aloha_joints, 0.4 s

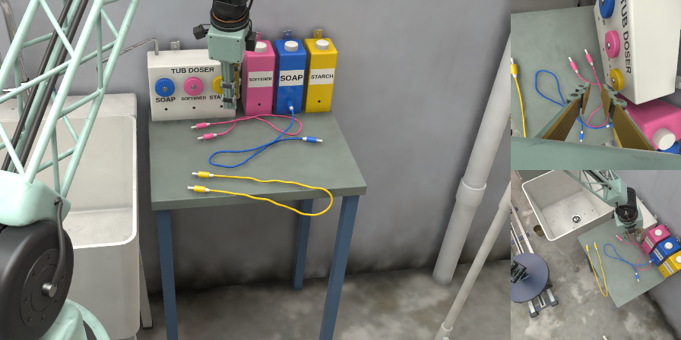R joints -36 51 91 6 25 -101, 779 553 107, 15 16 -97, 73 64 22, 30. Torso joints 204. Base. Camera -36 -528 926, 51 60 -62, 78 -62 4
[-0.621, 0.896, 1.594, 0.100, 0.433, -1.757, 0.17, 0.204, 0.000, 0.000, 0.000]

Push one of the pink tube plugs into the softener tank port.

[-0.638, 0.874, 1.691, 0.410, 0.354, -2.414, 0.17, 0.204, 0.000, 0.000, 0.000]
